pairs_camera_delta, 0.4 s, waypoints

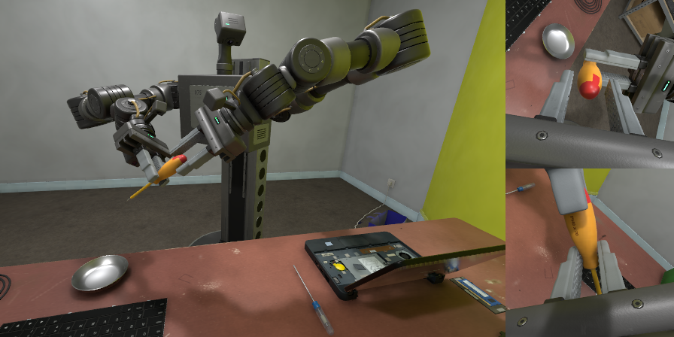R -187 18 457, 52 68 -52, -40 -34 -85, 18. L -139 -16 447, -80 57 16, -43 -75 50, 37. Camera 389, 5 -95 -32

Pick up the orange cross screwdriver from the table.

R: position x=+1 y=-1 z=+0 rotation rx=-0.1 ry=+0.0 rz=+0.0 grip=-18 | L: position x=-19 y=+13 z=+4 rotation rx=-0.1 ry=-0.2 rz=+0.2
